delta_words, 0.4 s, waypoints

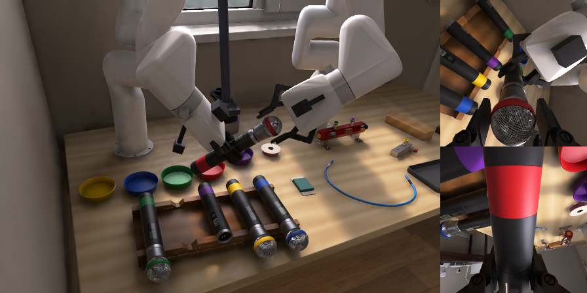R 41 424 688, 64 76 10, -3 -11 99, 34. L 133 356 684, -79 61 4, -51 -71 49, 57. Camera 585, 2 52 85, 100 -4 0

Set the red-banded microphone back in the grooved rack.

R up 1 tipaway 0 close 34 L right 1 tipnear 46 cw 35 tipleft 3
